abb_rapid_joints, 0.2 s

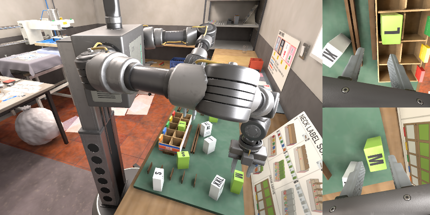R joints 96 32 -120 90 -63 6 74, 558 -288 115, 0 0 -100, 96 -27 0, 42. L joints 95 3 -112 118 -68 -6 84, 380 49 126, 0 0 -100, -88 48 0, 42. Torso joints 793. Base. Camera 315 -747 648, -9 85 -51, 99 10 -1
T_ROB_R: MoveAbsJ [96.5,31.7,-120.1,89.6,-63.4,5.6,73.7], vmax, fine, tool0;
T_ROB_R: g_MoveTo 42.0;
T_ROB_L: MoveAbsJ [95.0,3.4,-112.2,118.2,-68.2,-5.9,83.7], vmax, fine, tool0;
T_ROB_L: g_MoveTo 42.2;
Set_torso [793.0];
Set_base [0.0,0.0,0.0];

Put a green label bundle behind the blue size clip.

T_ROB_R: MoveAbsJ [96.6,31.7,-120.1,89.8,-63.6,5.6,73.7], vmax, fine, tool0;
T_ROB_L: MoveAbsJ [97.1,10.7,-115.8,112.5,-64.6,-2.7,48.6], vmax, fine, tool0;
